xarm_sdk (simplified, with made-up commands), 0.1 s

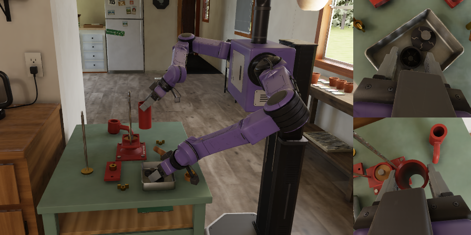R 524 -104 185, 70 -4 -71, -6 -100 0, 60. L 457 264 30, 51 -49 -71, -69 -73 1, 56. Base. Camera 453 1287 616, -5 -94 -33, -100 5 2
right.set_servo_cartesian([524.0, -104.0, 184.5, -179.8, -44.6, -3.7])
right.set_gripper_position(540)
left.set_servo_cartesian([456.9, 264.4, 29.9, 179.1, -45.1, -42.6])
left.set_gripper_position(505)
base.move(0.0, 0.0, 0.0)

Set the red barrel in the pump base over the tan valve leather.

right.set_servo_cartesian([520.9, -44.4, 213.8, -179.7, -45.1, 0.2])
right.set_gripper_position(446)
left.set_servo_cartesian([433.6, 284.6, 59.9, 178.7, -45.5, -43.1])
